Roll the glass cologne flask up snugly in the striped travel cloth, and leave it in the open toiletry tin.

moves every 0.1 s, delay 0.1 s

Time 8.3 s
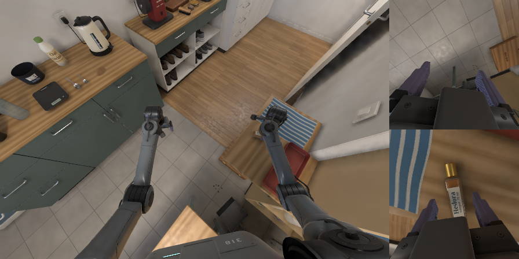C567 R605687323520598494472500404072e597643240 L452690329500600500598500519094e448640239

R499512500500500500490
R500516500
R500516500500500500460
R500512500500500500460
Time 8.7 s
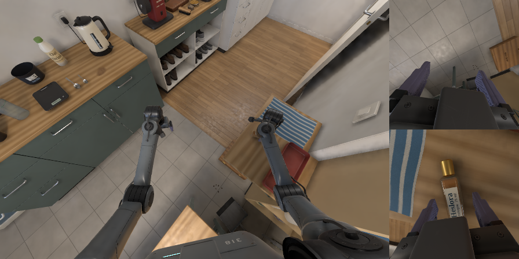C567 R605693323520598494472500404067e593645240 L452690329500600500598500519094e448640239

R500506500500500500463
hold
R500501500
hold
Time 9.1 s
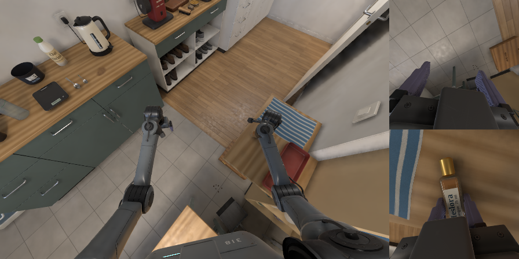C567 R605694323520598494472500404039e593645240 L452690329500600500598500519094e448640239

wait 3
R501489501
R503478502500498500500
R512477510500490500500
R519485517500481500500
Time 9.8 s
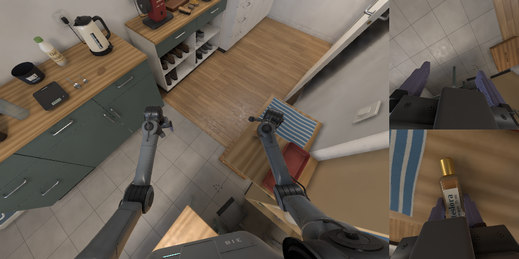C567 R607687325520598496479500402040e595644241 L452690329500600500598500519094e448640239

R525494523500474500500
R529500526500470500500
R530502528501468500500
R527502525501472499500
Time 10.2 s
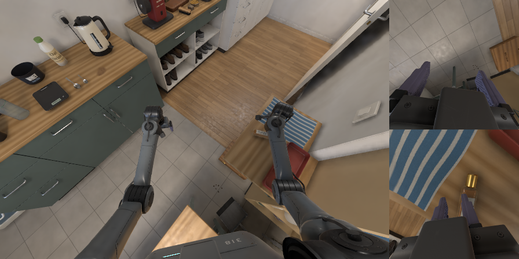C567 R618686335520598503516500401030e590643248 L452690329500600500598500519094e448640239

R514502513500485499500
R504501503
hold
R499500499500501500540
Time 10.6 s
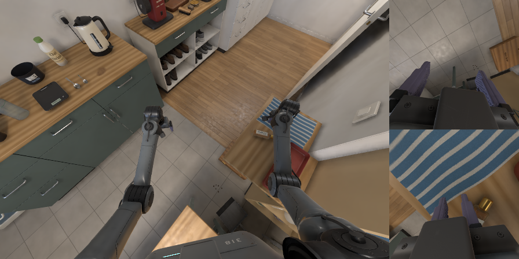C567 R623687340519598507535500406030e590642250 L452690329500600500598500519094e448640239

R493497495500507500540
R487494489500515500540
R480493482500522500540
R477494479500526500540
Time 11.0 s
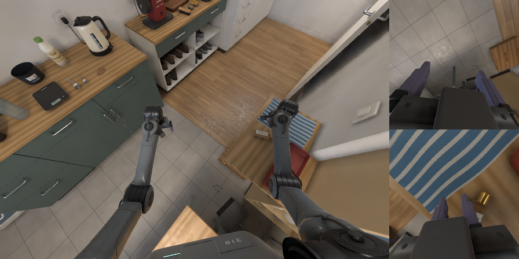C567 R619685336520598504520500402035e592643247 L452690329500600500598500519094e448640239

R476498478500527500530
R477500480500526500500
R482501484500521500500
R488502489500514500500
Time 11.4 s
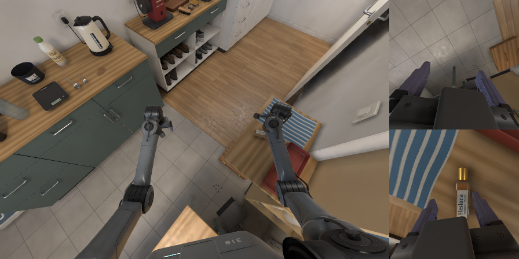C567 R609684327521598496481500402072e597642243 L452690329500600500598500519094e448640239

R494502495500507501500
hold
hold
hold
